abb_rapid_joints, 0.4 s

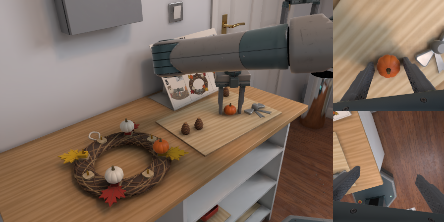R joints 98 55 -81 118 -78 102 -95, 512 -290 280, -1 0 -100, -34 -94 0, 128. L joints 78 30 -97 114 75 -82 49, 510 98 24, 0 0 -100, -59 -81 0, 66. Torso joints 687. Base. Camera -156 850 576, 73 -48 -49, -57 -82 -5
T_ROB_R: MoveAbsJ [98.4,54.9,-81.1,118.0,-78.1,101.7,-95.5], vmax, fine, tool0;
T_ROB_R: g_MoveTo 128.0;
T_ROB_L: MoveAbsJ [77.8,30.3,-96.8,113.7,75.0,-82.5,48.8], vmax, fine, tool0;
T_ROB_L: g_MoveTo 65.8;
Set_torso [687.0];
Set_base [0.0,0.0,0.0];

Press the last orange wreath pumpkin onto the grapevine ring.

T_ROB_L: MoveAbsJ [77.8,30.2,-96.8,113.7,75.1,-82.5,48.8], vmax, fine, tool0;
T_ROB_L: g_MoveTo 33.8;
